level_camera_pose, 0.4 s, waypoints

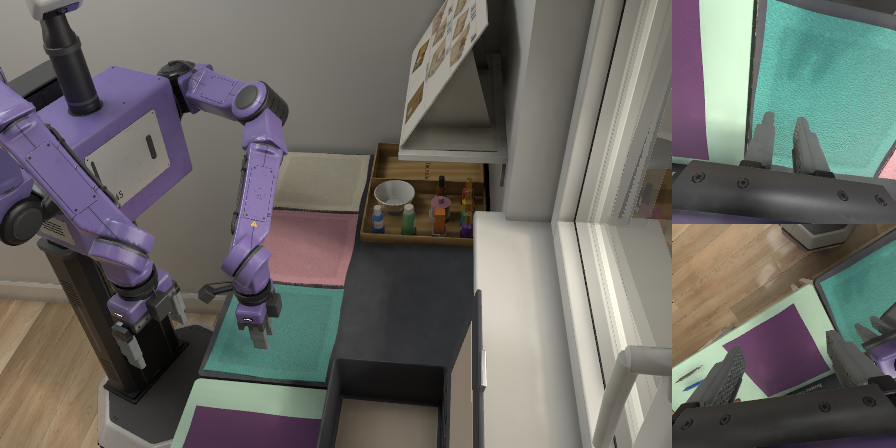R -356 830 689, 0 100 0, 49 0 87, 94. L -212 991 813, 0 100 1, 17 0 99, 24. Base. Camera 1829, -5 66 75, 100 7 0
R411707422500600500549500587094 L447748453500600501517500599024 B500500500

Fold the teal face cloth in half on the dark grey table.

L446757450500600500516500599024
